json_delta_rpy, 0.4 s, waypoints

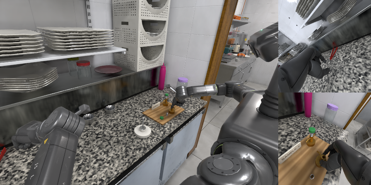R 507 -402 906, 33 6 -94, 17 -99 0, 7, tips 15 31 124, 15 63 126, 7 44 74, -10 40 66, -21 39 60. L 498 450 1097, 31 15 -94, -85 -39 -34, 9, tips 15 -29 124, 15 -64 125, 6 -44 74, -10 -40 66, -21 -39 60. Base. Camera 26 468 1471, 63 -64 -43, -70 -71 4

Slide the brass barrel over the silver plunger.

{"right": {"position": {"x": -0.5, "y": 0.1, "z": 3.3}, "rotation": {"roll": 0.0, "pitch": 0.0, "yaw": 0.4}, "grip": 0.00, "thumb": {"thumb_x": 1.0, "thumb_y": 7.5, "thumb_z": -2.4}, "index": {"index_x": 2.2, "index_y": -11.1, "index_z": -3.1}, "middle": {"middle_x": 0.0, "middle_y": 0.1, "middle_z": -2.9}, "ring": {"ring_x": 0.0, "ring_y": 0.0, "ring_z": -3.0}, "little": {"little_x": 0.9, "little_y": 0.0, "little_z": -3.4}}, "left": {"position": {"x": -0.1, "y": 0.7, "z": -0.2}, "thumb": {"thumb_x": 0.4, "thumb_y": 0.2, "thumb_z": 0.5}, "index": {"index_x": 0.4, "index_y": -0.7, "index_z": 0.6}, "middle": {"middle_x": -0.1, "middle_y": 0.2, "middle_z": 0.3}, "ring": {"ring_x": 0.0, "ring_y": -0.1, "ring_z": 0.1}, "little": {"little_x": 0.2, "little_y": 0.0, "little_z": 0.1}}, "base": {"forward": 0.0, "left": 0.4, "turn_left": 0.0}}
